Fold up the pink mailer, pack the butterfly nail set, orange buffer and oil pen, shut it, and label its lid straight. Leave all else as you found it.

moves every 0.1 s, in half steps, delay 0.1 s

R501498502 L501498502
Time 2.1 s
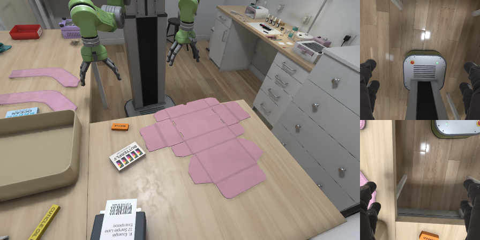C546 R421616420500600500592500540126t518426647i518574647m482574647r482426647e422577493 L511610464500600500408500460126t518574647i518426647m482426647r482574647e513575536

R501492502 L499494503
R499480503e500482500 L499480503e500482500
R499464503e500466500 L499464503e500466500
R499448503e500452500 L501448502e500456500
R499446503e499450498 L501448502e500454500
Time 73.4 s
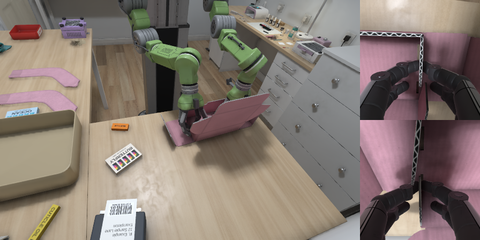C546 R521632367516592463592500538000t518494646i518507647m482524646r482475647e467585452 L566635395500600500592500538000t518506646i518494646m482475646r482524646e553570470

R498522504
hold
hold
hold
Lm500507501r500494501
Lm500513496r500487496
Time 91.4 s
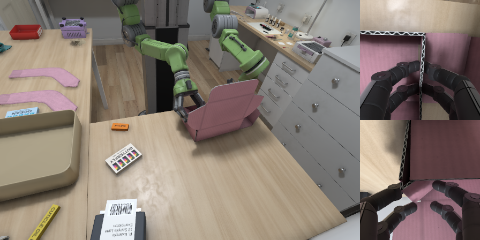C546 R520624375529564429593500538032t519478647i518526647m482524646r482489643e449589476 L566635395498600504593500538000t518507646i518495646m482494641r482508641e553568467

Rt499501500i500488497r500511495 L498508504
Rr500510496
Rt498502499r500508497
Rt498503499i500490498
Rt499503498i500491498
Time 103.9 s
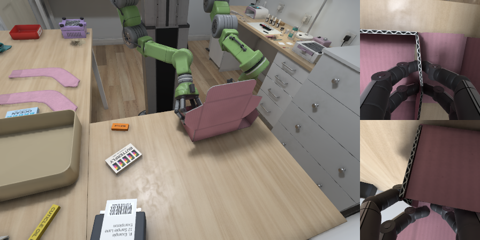C546 R518628374517563424590521537005t518486646i518507640m482524646r482507634e451590474 L566635394498600504593500538000t518507646i518494646m482494641r482508641e553568467

Rt500518493r500499503
Ri500489494r500497504
Ri500488494r500494505
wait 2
R501508502
R498510501
R498514501r500496502
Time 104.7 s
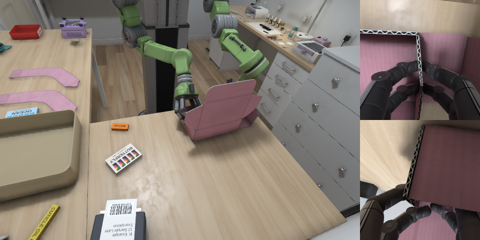C546 R518627374517562424590521537004t518489646i518508640m482524646r482509635e451590474 L566635394498600504593500538000t518507646i518494646m482494641r482508641e553568467

R498518501r500493503
R498524501r500491504
R496528500r500490505
R496536500r500489507
R493542500r500489507
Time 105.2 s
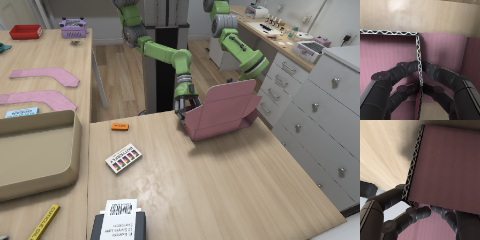C546 R518628374517562423591521537003t518489646i518508640m482524646r482509633e451590474 L566635395498600504593500538000t518507646i518494646m482494641r482508641e553568467

R493546500
R493550500
hold
hold
R491548501
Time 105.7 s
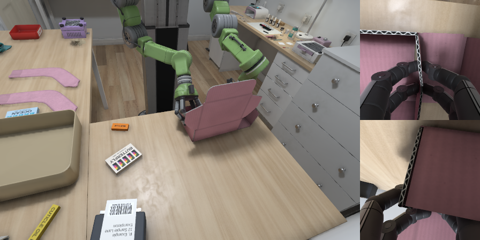C546 R518628374517561423591521537004t518488647i518508639m482524646r482509632e451590474 L566635395498600504593500538000t518507646i518494646m482494641r482508641e553568467

hold
Rt500506497i500502501r500496504
Rt500490499i500506500r500495504
Rt500492497i500505499r500494505
Rt500492497i500506499
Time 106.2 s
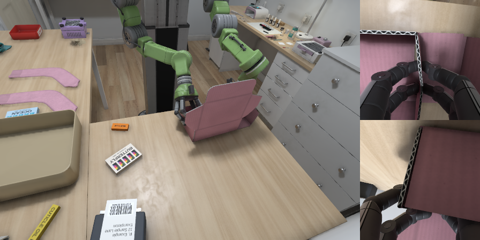C546 R518629374518561423591520537011t518484646i518510640m482524646r482509631e451590474 L566635395498600504593500538000t518507646i518494646m482494641r482508641e553568467

Rt500492500i500506498r500494505
Rt500495502i500507500
Rt500498502i500509501
hold
hold
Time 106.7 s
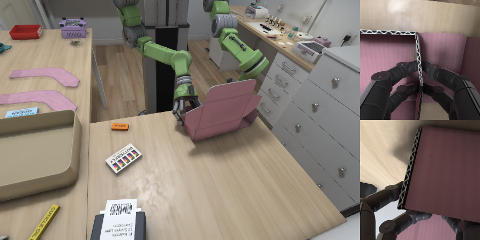C546 R518629373518561423591520537028t518476646i518519639m482524646r482509630e451590474 L566635395498600504593500538000t518507646i518494646m482494641r482508641e553568467

hold
R492530502 Lt500486493i500520490m500507497r500493497
R493514504 Lt500498499i500504499m500501500r500499500
R495494503509502499500 Lt500501500i500499500m500499500r500501500
R495474503515504491500t500501501i500511503r500497504 Lt500502500i500499500m500499500r500501500
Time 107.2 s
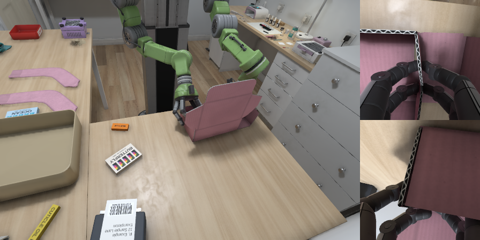C546 R518629374517563424591520537030t518476646i518522639m482524646r482509631e451590474 L566635395498600504593500538000t519508647i518493646m482493641r482509642e553568467

R496454498526504482500i500512503r500497504e513496487 Lt500502500i500499500m500498500r500502500e499500503
R499442494537506480500t500500501i500505502r500498503e529490471 L499498503t500502500i500498500m500498500r500502500
R504444491550504493500i500497502r500499502e556482433 L499482503t500510500i500489500m500490502r500511502e500496500
R513450490558500507500t500499500i500495502 L501466502t500513500i500485500m500485504r500515504
R533462513560490503500i500495502r500501499 L502448499i500488500m500486504r500514504
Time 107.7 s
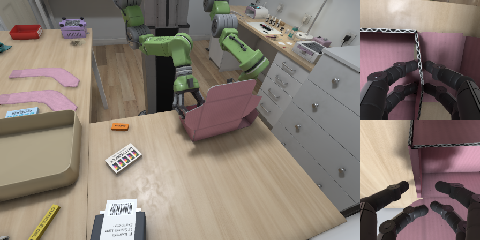C546 R518618373521581446593499536037t518476647i518529643m482524646r482504637e456588468 L566634395498600505593500538012t519515647i518487646m482487642r482515643e553568468

R552474539555484487500i500496502r500501499 L503432498t500505500i500493500m500492503r500508503
R562502551552482471500i500498502 L515422505499500505500r500502501
R563528546549482461500i500500502 L534426517495500510500m500501501r500499500
R555548530544484461500 L565450531489500521500r500497500
R547554511538488465500 L592478540484502528500m500501500
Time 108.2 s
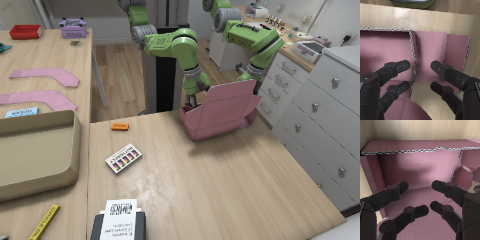C546 R532618383542590491584465542034t518476647i518526646m482524646r482505636e466582452 L571617396494600501592506538030t519523647i518477647m482477646r482525646e555562469

R537548503528492473500 L597498540483502529500
R526536501521496480500 L581506533484500524500
R513520502512498488500 L546520521490500515500
L513528511495500508500
L496520505
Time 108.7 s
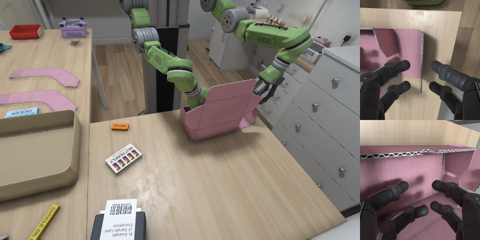C546 R540627384557581510574443537034t518476647i518526646m482524646r482505636e467582446 L589618403473596490589529535030t519523647i518477646m482477646r482523646e565563475

hold
L498500501
hold
R501502502t500503500i500498501m500498501r500485511 Lt500497500i500503500m500502500r500498500
R501508502500498500500t500505500i500496501m500496501r500487511 L495506503501498497500t500495500i500505500m500504500r500496500
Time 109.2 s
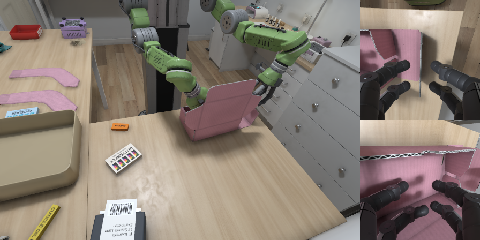C546 R540627384558581510573443537034t518476647i518526646m482524646r482505636e467582446 L589620403473596489589529535029t519523647i518477646m482477646r482523646e565564475

R499514503t500505500i500495500m500495500r500490508 L490514503501498495500m500504500r500496500
R497520502t500505500i500494500m500494500r500500503 L489520502t500494498i500508498m500508498r500492498
R497522502t500505500i500494500m500494500r500503501 L491522501t500499500i500501500m500501500r500499500
R498522501t500505500i500494500m500494500r500503500 L493524500r500500501
R499522503t500505500i500494500m500494500 L493524500m500498501
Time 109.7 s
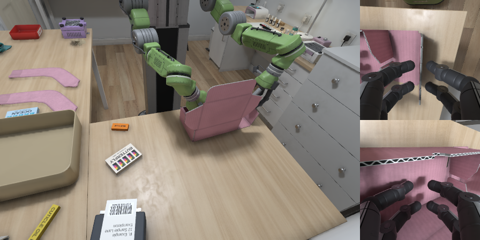C546 R540632384557581511573443538019t518484647i518519647m482517647r482495647e467582445 L587625403475596490589527536017t519517646i518484646m482483646r482517646e564566476

R501520502t500505500i500494500m500494500 L493522500
R499520503t500505500i500494500m500494500 L493518500
R498518501t500505500i500494500m500494500 L496514500
R498516501t500505500i500494500m500494500 L496510500
R498516501t500503501i500494500m500494499
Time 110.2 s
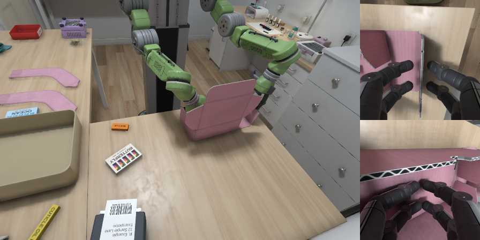C546 R540637384558581511573443538000t518494646i518510647m482509648r482495647e467583445 L586630403475596490589527536019t519518647i518482646m482482646r482518647e563568476

R499516503t500499500i500496498m500494497r500504498
R499518503t500505497i500484492m500484492r500515492 L500500500
R500518504t500512493i500472484m500473484r500526484
Rt500517490i500464477m500465477r500533477
Rt500516491m500466478r500532479
